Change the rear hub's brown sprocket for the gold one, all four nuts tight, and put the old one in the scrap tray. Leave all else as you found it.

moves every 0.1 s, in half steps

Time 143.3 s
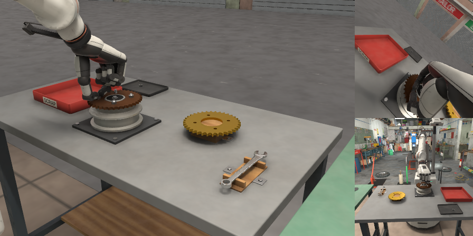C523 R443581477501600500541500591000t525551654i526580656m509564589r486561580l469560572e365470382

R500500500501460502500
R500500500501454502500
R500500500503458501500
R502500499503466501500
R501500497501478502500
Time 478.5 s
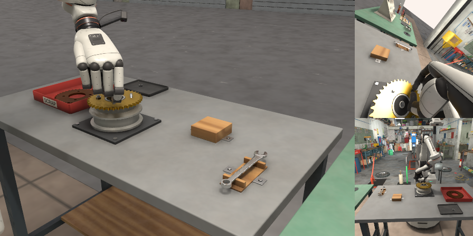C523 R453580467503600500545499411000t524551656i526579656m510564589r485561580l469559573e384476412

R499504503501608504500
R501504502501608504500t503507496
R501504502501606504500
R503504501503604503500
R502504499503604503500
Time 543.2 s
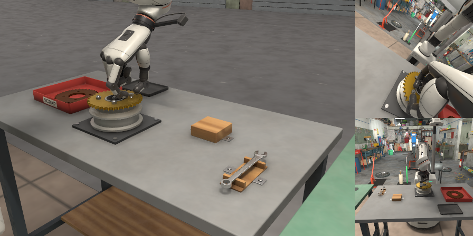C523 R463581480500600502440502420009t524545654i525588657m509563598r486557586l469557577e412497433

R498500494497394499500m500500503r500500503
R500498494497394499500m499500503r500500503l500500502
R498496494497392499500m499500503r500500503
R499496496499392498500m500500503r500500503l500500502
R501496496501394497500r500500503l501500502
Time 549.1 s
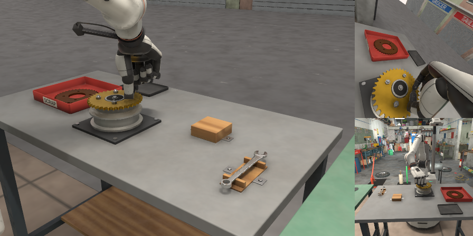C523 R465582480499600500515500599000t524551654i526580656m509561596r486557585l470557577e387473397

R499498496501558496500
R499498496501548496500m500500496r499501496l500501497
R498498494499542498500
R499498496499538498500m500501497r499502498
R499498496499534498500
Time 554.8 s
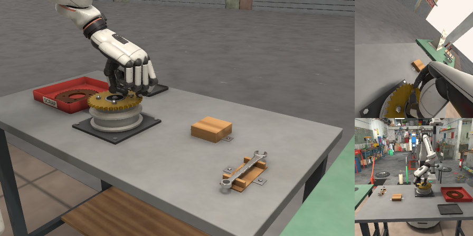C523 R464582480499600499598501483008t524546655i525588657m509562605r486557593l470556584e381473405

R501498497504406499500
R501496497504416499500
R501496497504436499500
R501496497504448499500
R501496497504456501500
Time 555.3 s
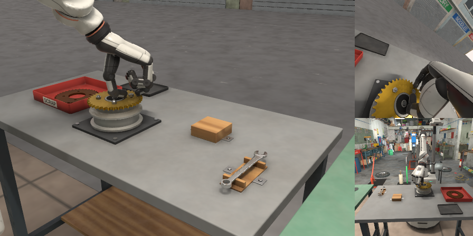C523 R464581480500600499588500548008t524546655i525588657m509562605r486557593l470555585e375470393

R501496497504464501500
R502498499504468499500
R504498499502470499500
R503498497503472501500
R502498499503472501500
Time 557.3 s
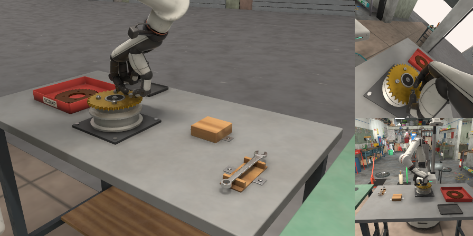C523 R465581481502600502420500560008t524546655i525588657m509562606r486557593l470555585e410484411

R499500498497490503500
hold
hold
R499500498t500502500i500497500
R499502496500502500500t500505500i500495500
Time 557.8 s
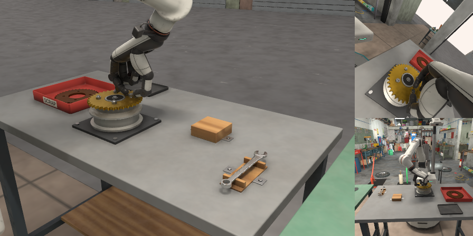C523 R465582481501600501419500558006t524547654i525587657m509562606r486557593l470555585e412486413

hold
R497498499500502500500i500495500
Rt500502500i500495500
R499498498500504500500t500497500i501494500
R499498498500520500500i501494500
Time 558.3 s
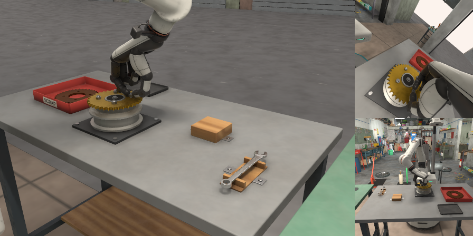C523 R465582481500600500421500562001t524549655i526581658m509562605r486557593l470555585e411485412

R499500498500538500500t500501499i500498498
R501500497500562500500t501505498i501497497m500500497r499500498l501500498
R502498495501584497500t501507497i501496496m500499495r500500496l501501496
R502496493503592497500t501506498m500500495r500500496
R500496494503590497500i500495498m500500495r500500496l501501496
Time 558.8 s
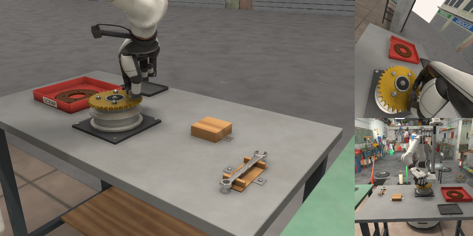C523 R465582481500600499479500598000t524551654i526580656m509562601r486557589l470556581e398477403

R501498496501582497500m500500495r500500496l501501497
R501498496501576497500r500500496l501501497
R498498494502566495500t501505498i501495498m500500496r500501496l500501497
R499498496501556496500m500500496r500501496l500500497
R499498496501550497500m500500496r499501496l500501497
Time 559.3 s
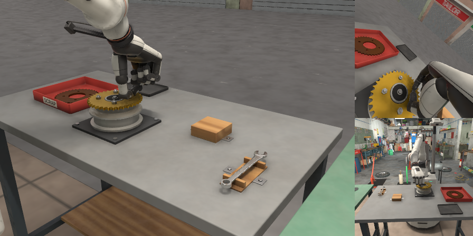C523 R465582480499600500537500593000t525551654i526580656m509562594r486558584l470558576e382471395

R499498496499544498500m500501496r499501497l500501497
R499498496499536496500
R497500497499532496500t500504499m500502498r500502498l500501498
R497500499499528498500
R499500498499526498500
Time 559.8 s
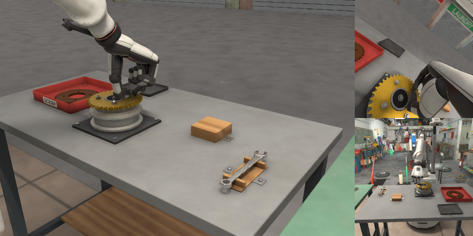C523 R465582480500600501569500573000t524551654i526580657m509564590r486560580l469559573e377471392

R499500496499526498500m500501499r499502499
R497500499499526498500
R497500499500526500500
R499500498500528500500
R499500498497532499500
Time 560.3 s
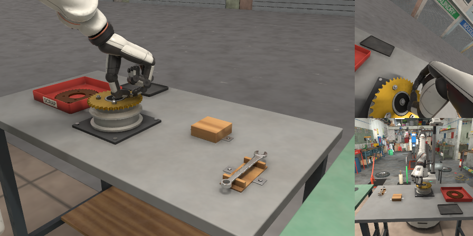C523 R465582480500600501584500555000t524552654i526580657m509564589r485561579l469559572e375470392

R497500497497538499500
R497500497500546500500
R497500499499554498500
R497500499497570499500
R497500499498584501500
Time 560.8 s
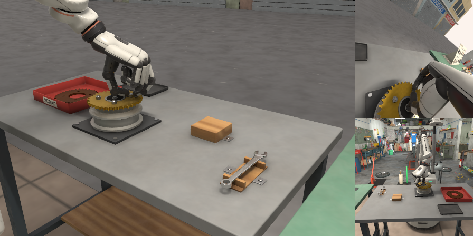C523 R464582479500600502600500501000t524552654i526580657m509564589r485561580l469559572e377471396

R497500499498592501500
R497502499496598501500
R496502499496602501500t501506498i501494497
R496504501496604501500
R496504501497604503500
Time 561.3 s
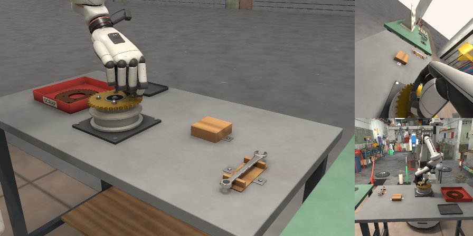C523 R464581479502600501558500419000t524551654i526579656m509564589r485561580l469559572e388478417

R497504503498606505500
R499504503499608504500
R499504503501608504500
R499504503501606504500
R501504502501608504500
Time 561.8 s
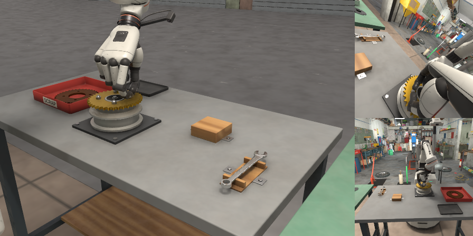C523 R463582480502600500462501408000t524552654i526580657m509564589r485561580l469559572e405493433

R501504502501608504500
R503504501503602503500
R503504501503580503500
R502504499503552503500
R500504500505528502500
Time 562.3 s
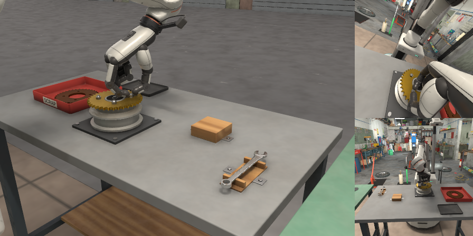C523 R463582481501600499410501457000t524552654i526580657m509564589r485561580l469559572e417499431

hold
hold
R499502498t501504498i501495498
R499500498t500502499i500498499
R499500498501498502500t500499500i500501500
hold
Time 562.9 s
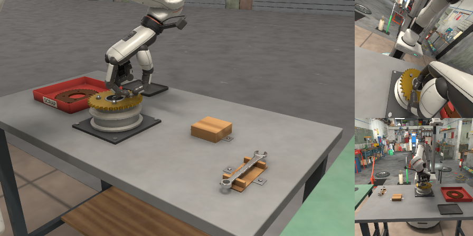C523 R464582481501600500409500458000t524551654i526580656m509564589r485561580l469559572e417499430

R499500498503498501500t501498500i500502500
R499498498503494501500t500497500i499503500
R497498499500482500500t500494501i499507500m500499502r500499501l500499501
R498498501500462500500t500496500m500499507r501496504l501497504
R497500499500434500500m500497511r500497509l500498504
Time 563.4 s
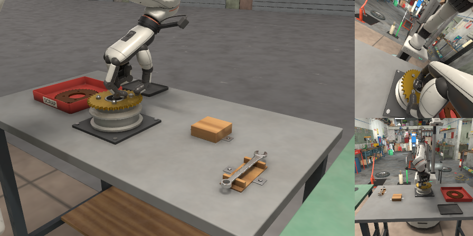C523 R463582481500600501417501445008t524546654i525587656m509563591r486559581l469558574e416499431

R497500497500408500500i500501500m500498511r500498509l501498508
R497498497500396500500t500500501m500499508r500500504l501499506
R498496494497394499500m500500503r500500503l501500503
R498496494497392499500m500501503r500500503l501500502
R499496496499392498500l500500503
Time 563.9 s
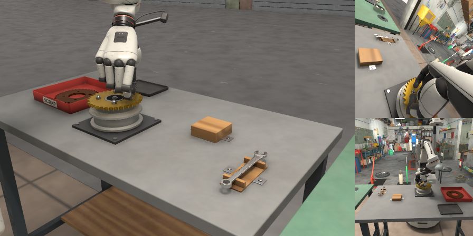C523 R463582480499600501506501400008t524546655i525588657m509562604r486557591l470556582e402490431

R501498496499394498500r500500503
R501496496499392498500m500500501r500500502
R501496497501394497500l501499501
R501496497501398497500r500500501
R499498498501402497500
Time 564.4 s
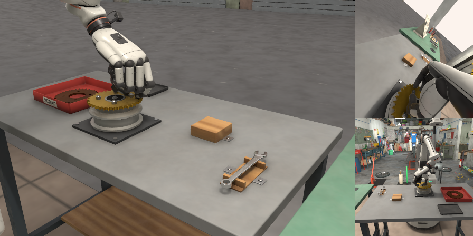C523 R464582480499600499587501451008t524546655i525588657m509562605r486557594l470555585e386476413

R499496496501404497500
R501496496504408499500
R501496497504410499500
R501496497504420499500
R501496497504434499500
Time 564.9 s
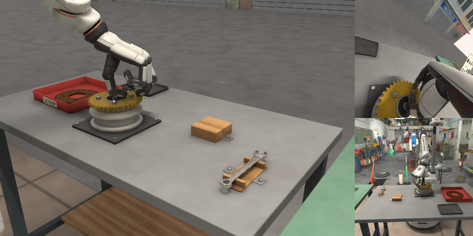C523 R464582480500600499595501531008t524546655i525588657m509562605r486557594l470555585e376471395

R502496499504450501500
R502498499504458501500
R502498499504464499500
R501496497502468499500
R501496497503470501500
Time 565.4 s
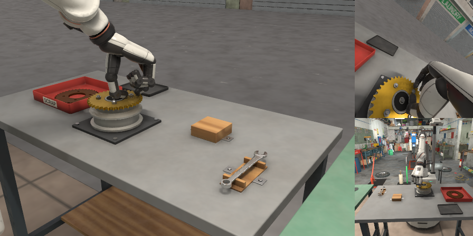C523 R465581480501600499577500564008t524546655i525588657m509562605r486557594l470555585e375470392

R502498499503472501500
R502498499503472501500
R502498499503470501500
R502498499502468499500
R500498500502466499500
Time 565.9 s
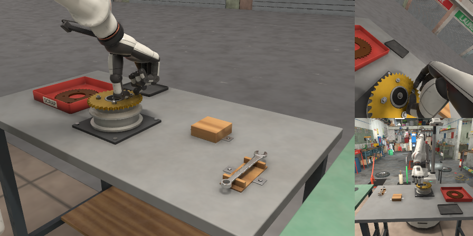C523 R465581480502600499555500583008t524546655i525588657m509562605r486557594l470555585e377471392

R500498500501460502500
R500500500501454502500
R503498501503448501500
R501498502503440503500
R501498502501432504500
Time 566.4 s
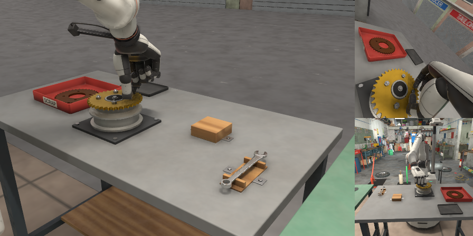C523 R465581480502600500508500600008t524546655i525588657m509562605r486557594l470555585e386472396

R500500500501422502500
R498500501501410502500
R498500501499404504500
R498500501498404505500
R498500501498422505500
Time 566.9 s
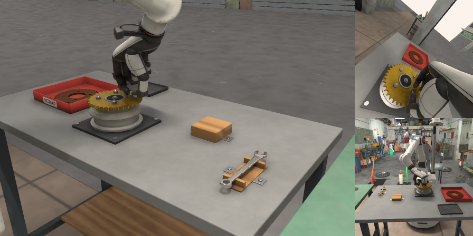C523 R465581481502600502430500572008t524546655i525588657m509562605r486557594l470555585e406481407

R498500501497446503500
R499500498497474503500
R499500498497492503500
hold
hold
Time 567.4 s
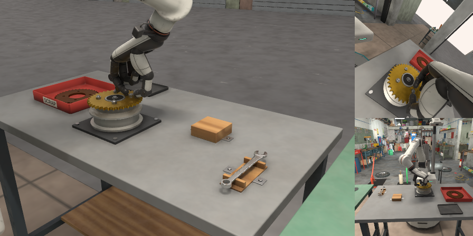C523 R465582481501600501419500558008t524546655i525588657m509562605r486557594l470555585e412486412

R497500499t500503500i500497500
R497502499500502500500t500505500i500495500
hold
Rt500504500i500495500
Rt500498500i500495500
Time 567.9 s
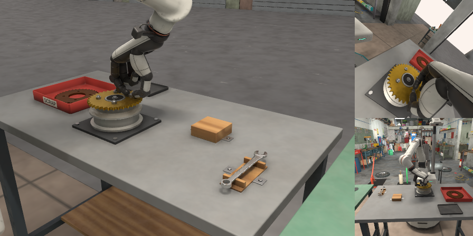C523 R465582481501600500419500559000t524550655i525583657m509562605r486557594l470555585e412486412

R499498498500504500500i500495500
R499500498500520500500t500499499i500500499
R501500497500538500500t500503499i500498499r500500499
R501498497502564499500t501506498i501497498m500500496r500500496l500501497
R501498497501584497500t501507498i501495498l501501496
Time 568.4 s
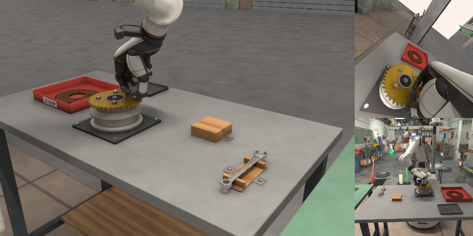C523 R465582481500600500446500584000t524550654i526580656m509562603r486557591l470556583e407482408

R500498494501592497500m500500495r500500496
R500498494503592497500i501495498m500500495r500500496l501501496
R501498496503584497500r500500496
R499498496501574497500m500500496r500501496l501501497
R499498496501566496500m500500496r500501496l500501497
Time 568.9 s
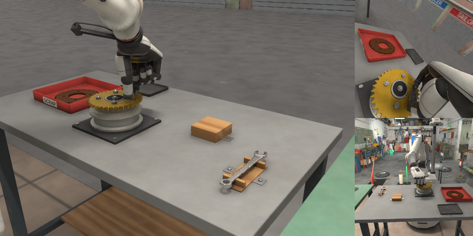C523 R466582480499600500522501598000t524551655i526580656m509562596r486557586l470557577e388473397

R497498497501560496500
R497498497501550496500m500500496r499501496l500501497
R497498497501542496500m500501496l500501497
R497498497499536498500
R497498499499532498500m500502498r500502498l500501498
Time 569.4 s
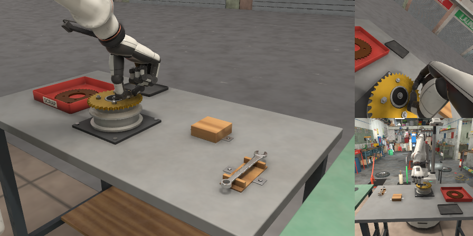C523 R465582480500600500560500580000t524552654i526580656m509563590r486558581l469559573e378471393

R497500499499530498500
R497500499499528498500
R497500499499526498500t501505498i500494497m500500499r499502499
R497500499499526498500
R497500499500528500500
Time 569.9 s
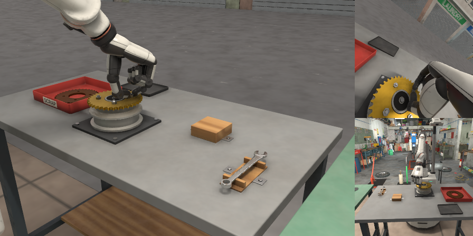C523 R465582480500600501577499563000t524552654i526580656m509564589r485561580l469559572e375470391

R497500499498528501500
R497500499497532499500
R497500499497538499500
R497500499499546498500
R497500499499554498500
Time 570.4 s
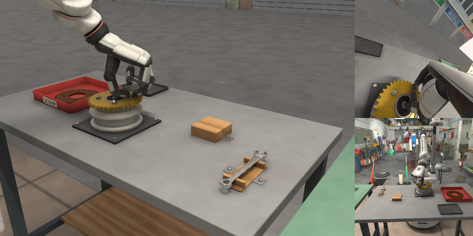C523 R465582479500600501596500529000t524552654i526580657m509564589r485561580l469559572e375470393

R497500499497570499500
R497500499498584501500
R496500501498592501500
R496500501497598499500
R496502501496602501500
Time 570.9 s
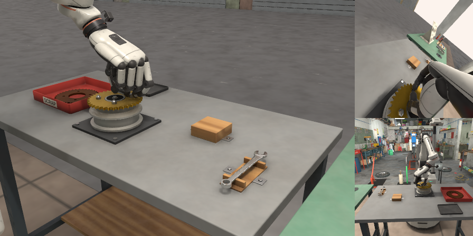C523 R464582479501600502586500448000t524552654i526580656m509564589r485561580l469559572e382474408

R496502501496602501500
R497502503497606503500
R499502503499608503500
R499502503499608503500
R499502503499608503500
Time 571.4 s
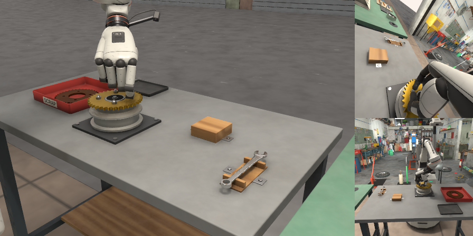C523 R463582480501600501501501400000t524552654i526580656m509564589r485561580l469559572e398488429

R501502502501608502500
R501502502501606502500
R503502501501604502500
R503502501501602502500
R502502499503578501500
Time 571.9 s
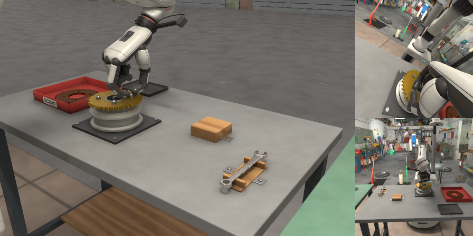C523 R463582481501600499418501443000t524552654i526580656m509564589r485561580l469559572e415499433

R502502499503554503500
R501502497503528503500
R501502497503508501500
hold
hold
R499500498t501502499i501497498
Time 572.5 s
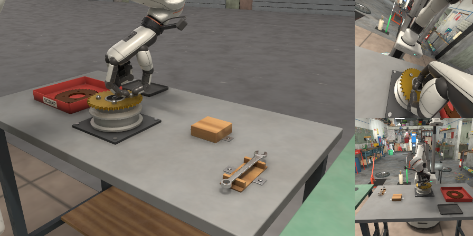C523 R463582481500600500409500459000t524552654i526580656m509564589r485561580l469559572e417499430

R499498498t500501500i500499500
Rt500499500i500501500
R501498497500498500500t500498500i500502500
Rt500497500i500503500
R499498498502496499500t500496500i499503500
R497498499502482499500t500496500i499505500m500499505r500499502l500499502
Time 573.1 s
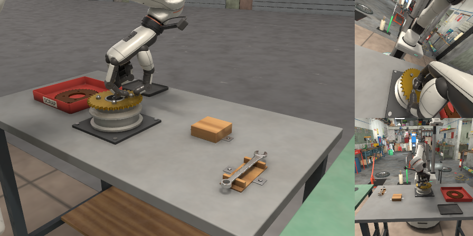C523 R464582481500600501410501455004t524548654i525583656m509564589r485561580l469559572e417499430

R497498499500462500500m500497510r500500505l501497507
R497500497500432500500m500498512r500498506l501498505
R498500494499408498500i500501500m499499510r501495507l502496505
R496496495497398499500m499501506r501496506l501497504
R497496497497394499500t500500501m500500503r500498505l501498504
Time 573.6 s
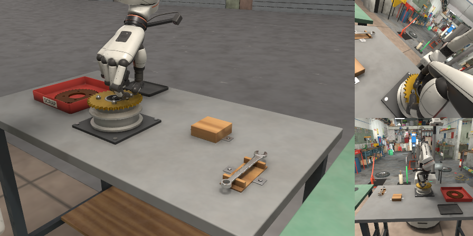C523 R463582480499600502466501406007t524546654i525588657m509561603r486556589l470554580e409496433

R499498496497392499500m500501502r500500503
R500498494497394497500m500500502r500500503l501501502
R501496496499394496500
R501496496499394498500m500500501r500501502l500501502
R501496496499396498500
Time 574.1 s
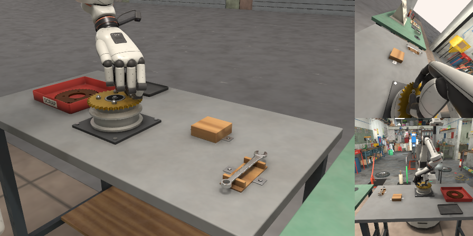C523 R464582480499600500554501416007t524546655i525588657m509561605r486556593l470555583e391481422

R502496495501398497500
R501496497501402497500
R501496497502404499500
R501496497504406499500
R501496497504408499500
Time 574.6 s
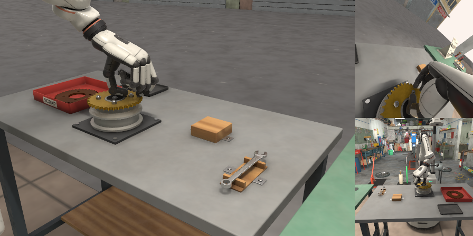C523 R464582480499600499600501503007t524546655i525588657m509561605r486557594l470555584e379472401

R499498498504420499500
R501498497504436499500
R501496497504450499500
R501496497504458499500
R501496497504462501500
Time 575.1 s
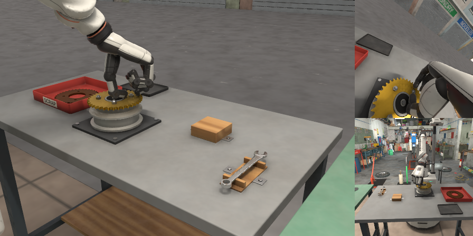C523 R465581480501600499584500554007t524546655i525588656m509561605r486557594l470555584e375470392

R503498497503468501500
R504498499502470499500
R502498499502472499500
R502498499503472501500
R501500497503470501500
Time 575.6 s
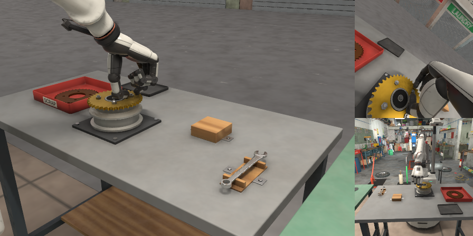C523 R465581480501600500565500576007t524546655i525588656m509561605r486557594l470555584e376470392

R500500500503468501500
R500498500501466502500
R500498500501460502500
R500498500503454501500
R503498501503448501500
